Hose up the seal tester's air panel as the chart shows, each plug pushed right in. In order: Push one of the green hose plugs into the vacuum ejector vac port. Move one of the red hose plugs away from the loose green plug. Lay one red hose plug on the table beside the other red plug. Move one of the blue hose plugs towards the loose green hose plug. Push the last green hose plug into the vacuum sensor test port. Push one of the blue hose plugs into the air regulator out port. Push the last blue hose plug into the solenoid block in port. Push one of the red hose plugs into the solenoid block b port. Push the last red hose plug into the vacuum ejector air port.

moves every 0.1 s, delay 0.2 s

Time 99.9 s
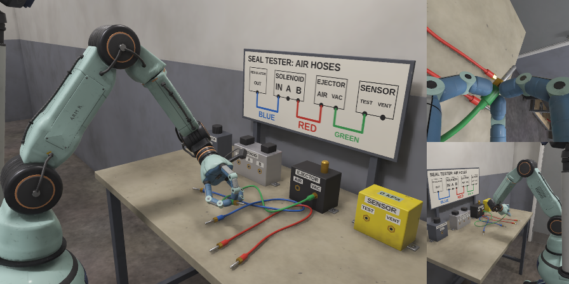C518 R516605450543547423436456437011t500485633i510505631m488507633e442509468

R524500493501481500500m508490492
R524500493501482500500i499499500
R524500493500482500500
R524500493500481499500
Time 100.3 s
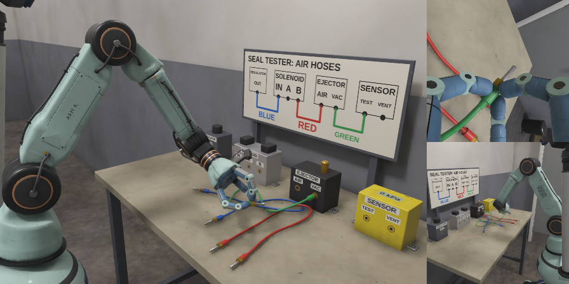C518 R528604448565545439457455422011t500485633i509505631m488507633e442507463

R524500493501481499500
R524500493501482500500
R525500492501482500500
R525500492501481500500
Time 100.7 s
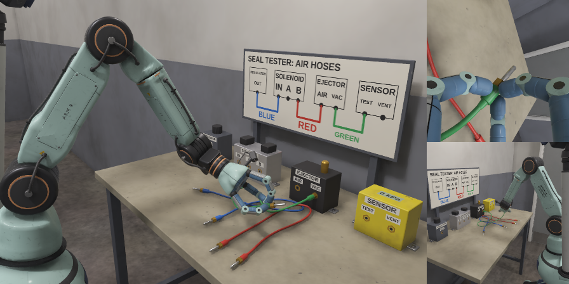C518 R539605445579545459480455413011t500485633i509505631m488507633e442505457

R525500492500481500500
R525500492500481500500
R525500493501482501500t500508494i500499500
R524502493501482503500
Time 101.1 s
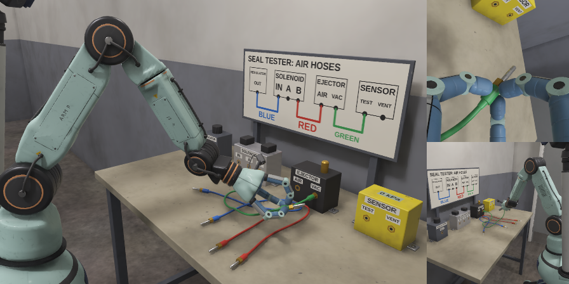C518 R551605443587545482504455411010t500485633i509505631m488507633e446506451

R524503493500482504500
R523505493499483506500
R522506493498484508500
R522506493498484508500
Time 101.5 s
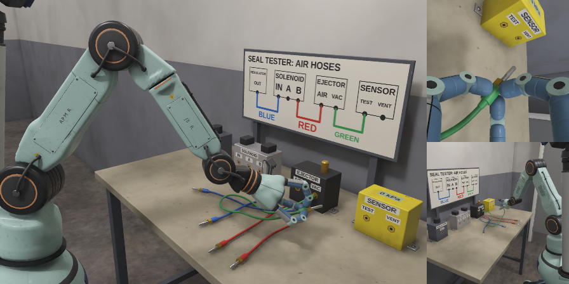C518 R561606441587548505530456415011t500485633i509505631m488506633e452509444

R522506493497484508500
R522507494497484509500
R522507494498484509500
R521508495498484509500t500507495i501500501m508492493
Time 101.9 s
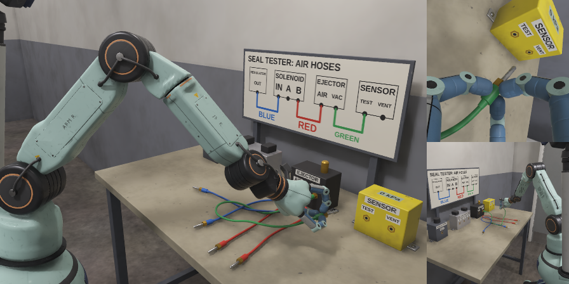C518 R570608439579557521551458425011t500485633i510505631m488506633e459514438

R520508496497486508500t500505496m506494494
R521509500498489506500
R521509506499493504500t500506496
R519508511m507494494
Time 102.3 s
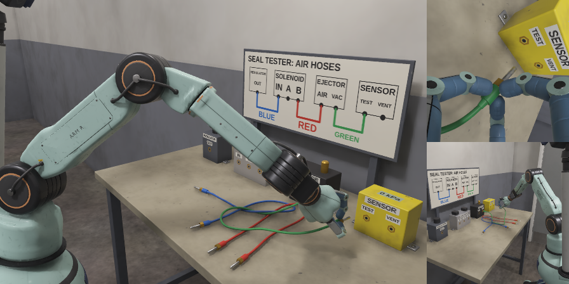C518 R579611437564568536572463441011t500485632i510505631m488506633e469525431

R518507513500499500500
R514506511
R509505507
R504502503
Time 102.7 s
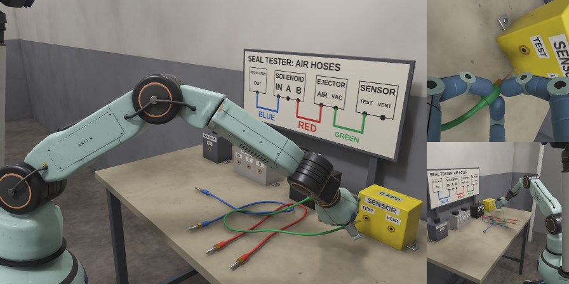C518 R589615441557572540579466449012t500485632i511505632m487506632e476534431

R501500501
hold
hold
hold
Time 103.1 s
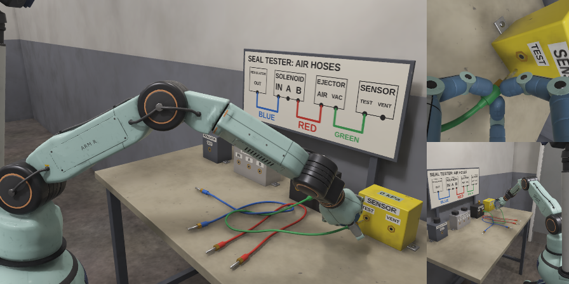C518 R591617443557572540579466449011t500485632i511505632m488506632e477537431

hold
hold
hold
hold
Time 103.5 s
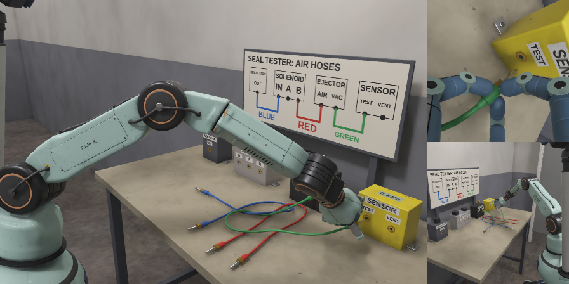C518 R591617443557571540579466448011t500485632i511505632m488506632e477537431

hold
hold
hold
hold
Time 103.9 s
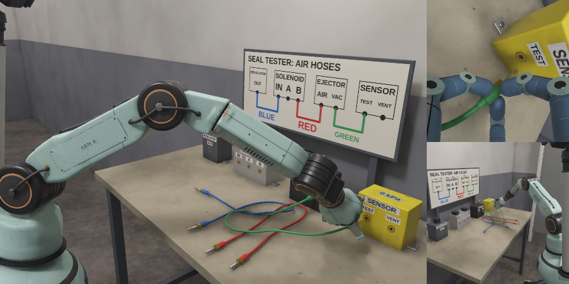C518 R591617443557571540579466448011t500485632i511505632m488506632e477537431

hold
hold
hold
R501500501500498500500
R502500501500496500500
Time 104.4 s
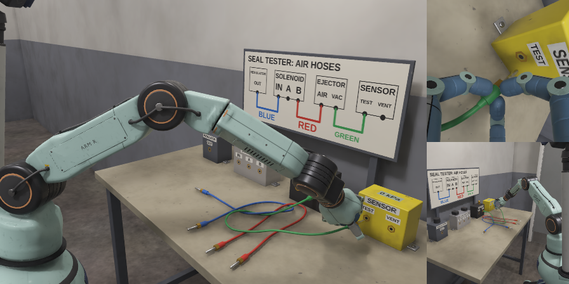C518 R591617443557571540579466448011t500485632i511505632m488506632e477537431

R504501501500495500500
R504502502500493500500
R505502503500492500500
R505501503500492500500
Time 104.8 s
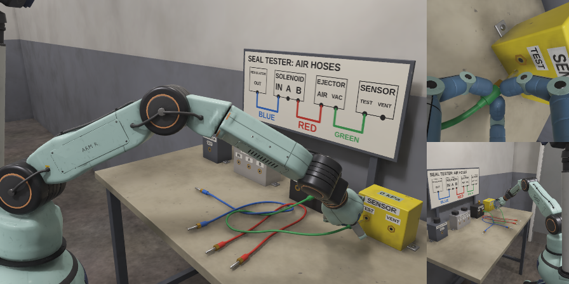C518 R592617444555572543581466452011t500485632i511505632m488506632e478539431

R503501502500494500500
R502501501500496500500
Ri499500499m506494496
hold
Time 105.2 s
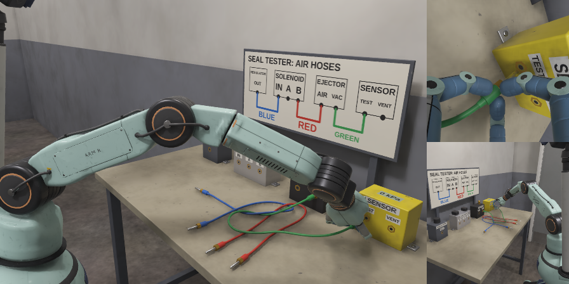C518 R594618445550572548586466462011t500485632i511505632m488506632e481545429

hold
hold
hold
hold
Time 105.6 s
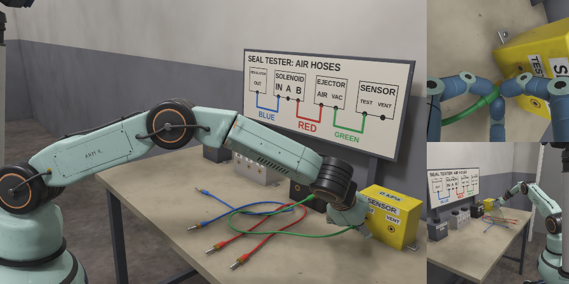C518 R594618445549572549586466463011t500485632i510505631m488506632e482546428

hold
hold
Rt500505497i501500501m504496497
Rt500504497i502501501m503497498
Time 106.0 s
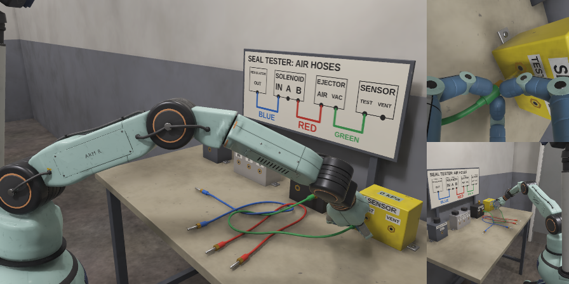C518 R594618445549572549586466463011t500485632i510505631m488506632e482546428

Ri498500499
hold
hold
Rt500504498i500500499
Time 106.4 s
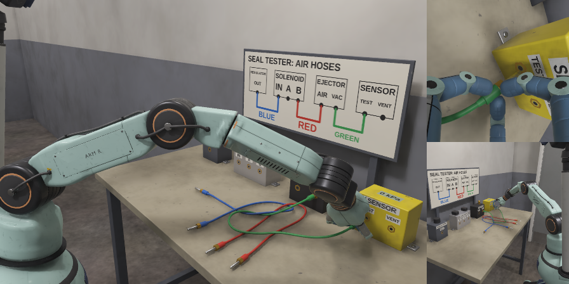C518 R594618445549572549586466463011t500485632i510506631m488507632e482546428

hold
hold
hold
hold
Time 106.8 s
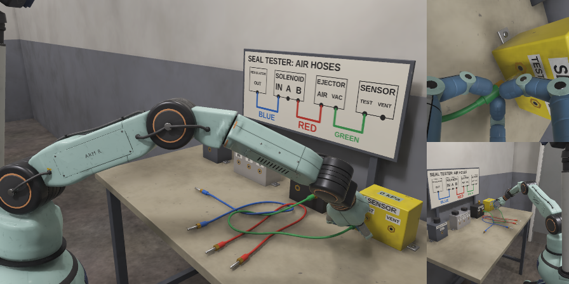C518 R594618445549572549586466463010t500485633i509505630m488507632e482546428

hold
hold
hold
hold
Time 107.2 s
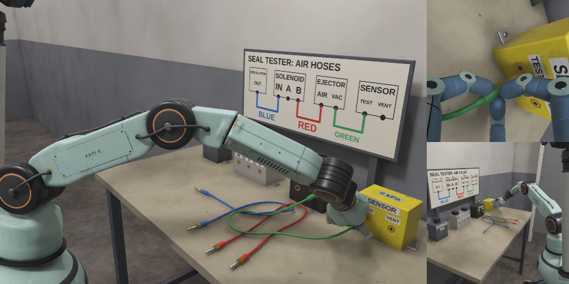C518 R594618445549572549586466463011t500485633i509505630m488507632e482546428

hold
hold
R501501500500497500500
R502502500500494500500
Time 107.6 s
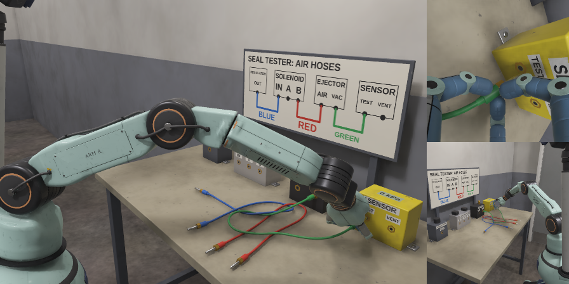C518 R594618445549572549586466463011t500485633i509505630m488507632e482546428

R503502500
R503501501
R503500503t500504497i499500500m503497499
R503500503
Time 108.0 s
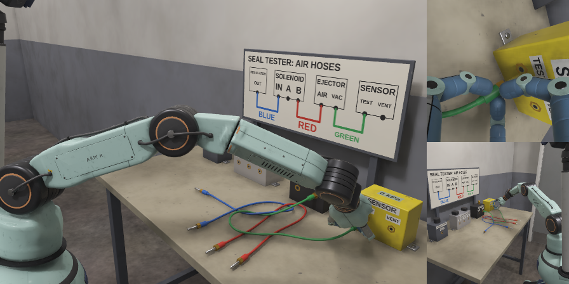C518 R595618445547572552588466467011t500485633i509505630m488507632e483550427

R503500502
R504500502
R504500503i499499500m504497498
R503500503t500506496i498499499m505497497
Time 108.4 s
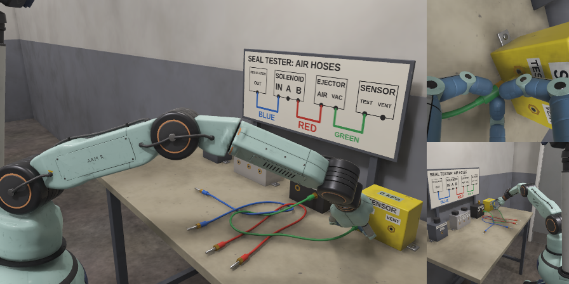C518 R596618446547572552588466468011t500485633i509505630m487506632e484551427

R503499502i498498498m506496496
R503498503t500507495i498498499m507496496
R503498504i497498498m509496495
R504498504501500499500t500508494
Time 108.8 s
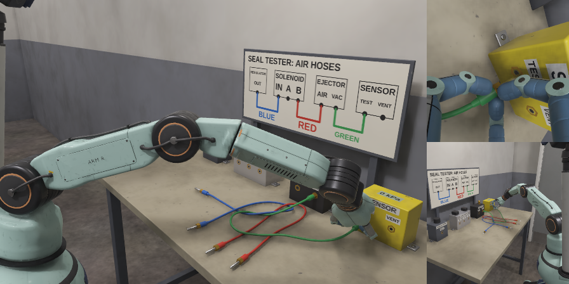C518 R597618447547572552588466467010t500484633i507504629m487506632e484553427

R505498505503500496500m510497495
R505498505505499492500
R505499506507499490500m511498494
R506498505508500489500i501501502m511497494
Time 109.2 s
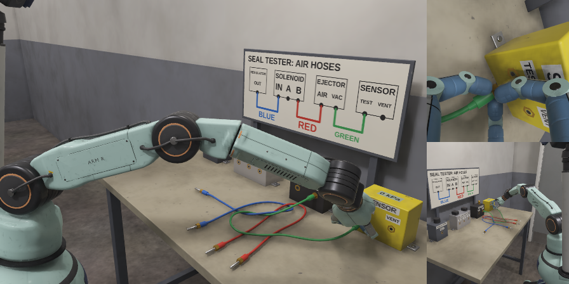C518 R598618448549569554587464467008t500484633i504502627m485505633e484553427

R505499503506500493500
R502500501502500497500i503502505
Ri504502505m511495493
R501500502
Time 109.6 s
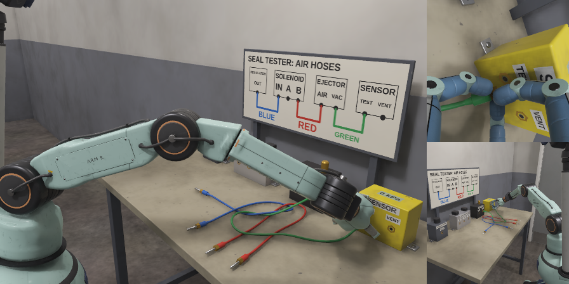C518 R599617449556557560582457463007t500485632i503502625m486507633e484552427

hold
hold
hold
Ri505502506m511494492
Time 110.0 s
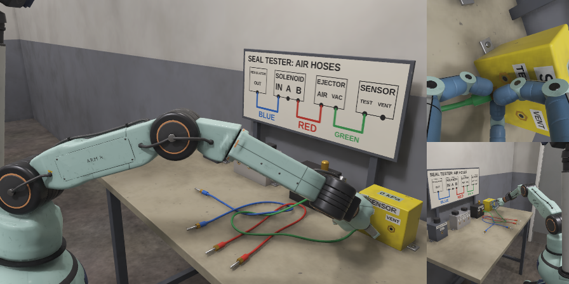C518 R599617449557557559582457463007t500485632i503502625m486507633e484552427

hold
hold
hold
Ri506503507
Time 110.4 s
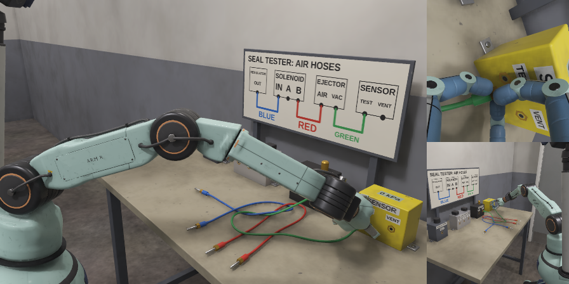C518 R599617449557557559582457463007t500485632i503502625m486507633e484552427

hold
R501500501
R498500499500501501500
R494499496500501502500i506503508m512494491
R488499492501502503500
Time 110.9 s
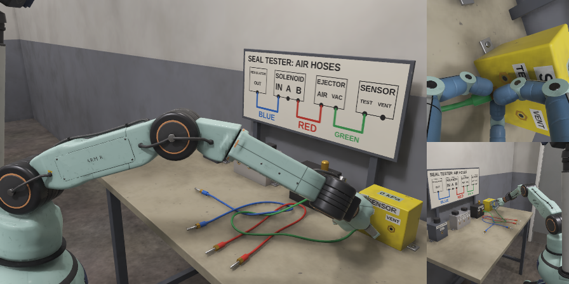C518 R599617449557557559582457463007t500485632i503502625m486507633e484552427

R484498488502504502500t500506495i504502505m510494492
R484499487505507500500t500504496i501501501
R487499489507509497500t500504497i498499498
R489500490508511494500t500504498m508493493
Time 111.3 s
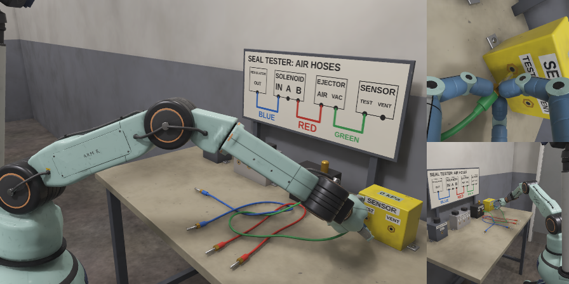C518 R595617445558557558582460459011t500486632i509505632m488509633e481545426

R490500491508513493500i497499498m507493494
R491500491506514492500
R491500491503515492500
R491500492500516494500
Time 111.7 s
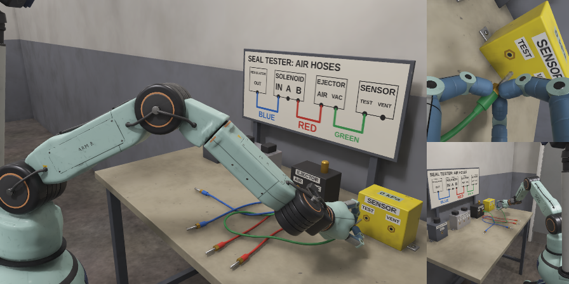C518 R589616440573544552568460439010t500485632i509505630m489509633e477538426

R491500492499517495500
R492500492497518495500i496499498
R492500491495518496500i497499498
R491500491494517497500t500505497i496498497m508493493
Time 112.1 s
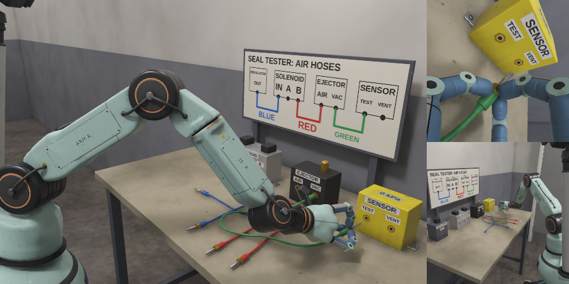C518 R586616436586537536550455426010t500485632i508505630m489509633e474531430

R491500492494517498500t500506497i496498497
R492500492494518500500i496498497m509493492
R492500491493518502500i496498498
R492499491493517503500m509492492
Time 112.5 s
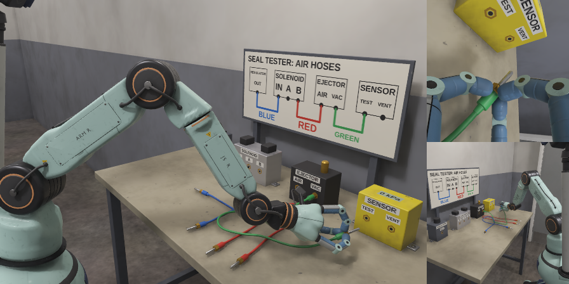C518 R582616431593534509527447420009t500485632i507505629m488509633e471527437

R492499491494517503500i497498499
R492499491495517505500
R492499491497518506500
R493498490499517507500
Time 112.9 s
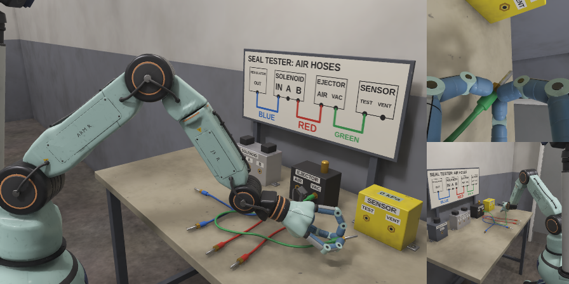C518 R578616426590538479507439421009t500485632i506504628m488509633e468525443

R492499489500517508500
R492500489503516509500
R492501490505515509500
R492501489508514509500
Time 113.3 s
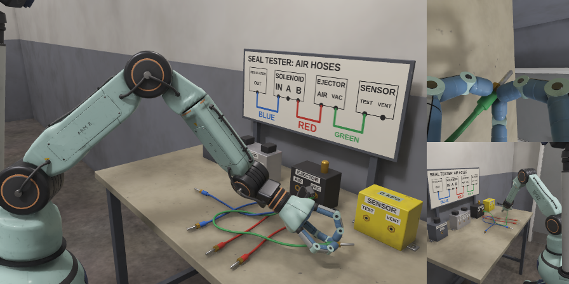C518 R574616421579546459496438421009t500485632i506504628m488509633e466523447

R492502489510512509500
R492503489512511509500
R491504489513510508500
R491507490515509507500
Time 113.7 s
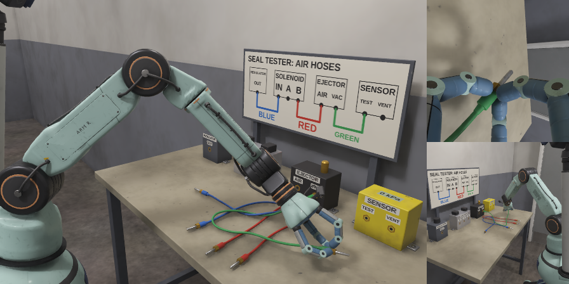C518 R570617416562561451487446417009t500485632i506504628m488509633e466522447

R492510491515507506500t500505497i499500500
R493513493513505505500t500506496i498499499
R495514495510504503500t500505497i499500501m508493493
R497514497506502502500t500504498i500501502m507493494
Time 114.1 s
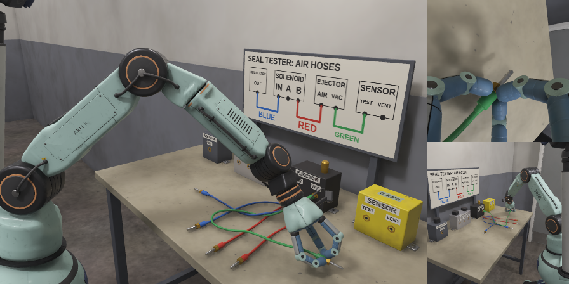C518 R565621412548578460481465408008t500485632i506504628m488509633e466521443

R498513499502501501500
R499509500i500501501
R499506500t500503498m505495495
Rt500501500i500500499m502498499
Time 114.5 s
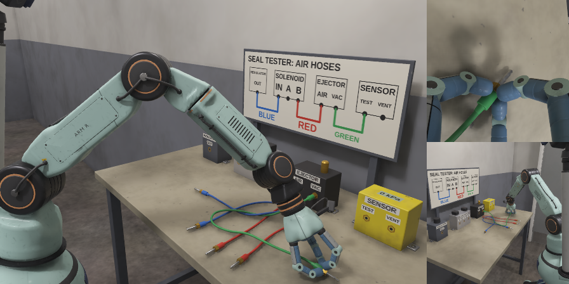C518 R564627411545582464478471407009t500485633i506504629m488509633e467523440

R500501500t500499500i501500500m499501500
Rt500497500i503501500m497502500
Rt500494500i505502501m495503500
Rt500494500i509505503m493503500
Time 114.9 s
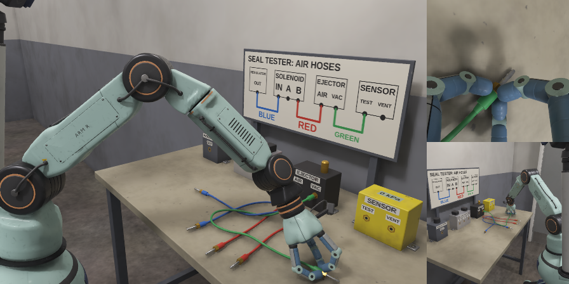C518 R564628411545582464478471407010t500484633i507504628m488509633e468524440

Ri509505503m495501500
Ri507504503
Ri504503502
hold
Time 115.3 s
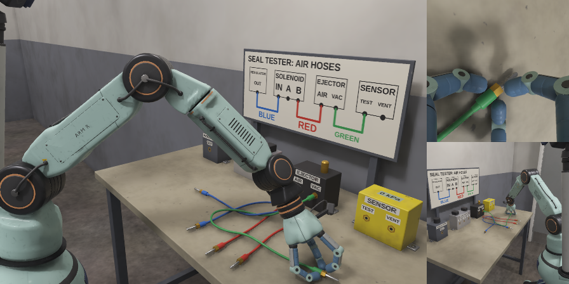C518 R564628411545582464478471407024t500478633i514508630m482512633e468524440

Ri502501501
R500497500
R500494500t500498500i503501500m498501499
R499490501
R497488503500500499500t500495500i505503500m495502500
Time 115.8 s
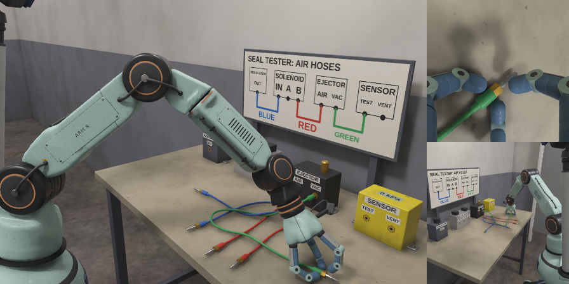C518 R564628411545582464478471407028t500478633i518511632m481511633e468524440

R493488505499500498500t500494500i506503500m494503500
R491488507498500497500i504503500
R489490508497500497500t500493504i509505506m491505506
R489490508497500497500t500493504i507504505m493504505
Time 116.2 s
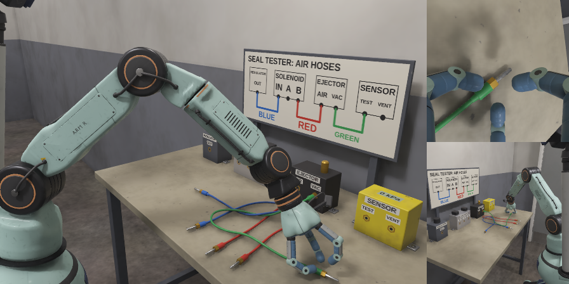C518 R563623412546581464478471407038t500473633i523513633m477513633e465520441

R489491508497500497500t500488511i511506512m489507512
R490492508497500497500t500494506i505503505m495503505
R492494506498500497500t500491508i507504507m493504507
R495496504
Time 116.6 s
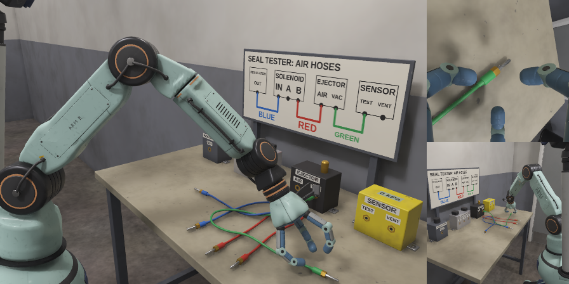C518 R558618415550577461477468408058t500463639i532519639m467519639e460515444

R497498502499501499500
hold
hold
hold
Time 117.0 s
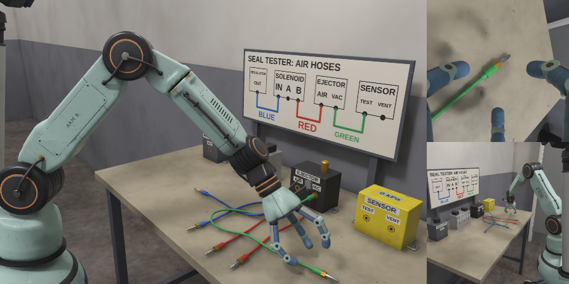C518 R555616417553574459475467409075t500455647i539523646m460523646e457513446

R502502498501500501500t500504497i495497496m505497496
R505505496502501502500t500510492i490494488m510494488
R509509494503502503500t500512487i489494487m511493487
R511512492503502504500t500511489i490494490m510494490
